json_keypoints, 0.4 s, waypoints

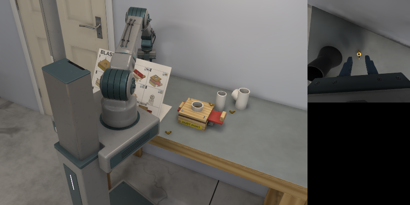R 612 352 55, 0 0 -100, 67 -74 -1, 34. Base. Camera -551 -699 944, 61 52 -59, 66 -75 2
{"arm": {"points": [612.1, 351.5, 174.7, 593.6, 372.2, 54.8, 629.8, 331.8, 54.5]}, "base": [0.0, 0.0, 0.000]}

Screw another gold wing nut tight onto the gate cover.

{"arm": {"points": [612.4, 350.0, 133.1, 594.0, 371.4, 13.3, 630.5, 331.2, 12.9]}}
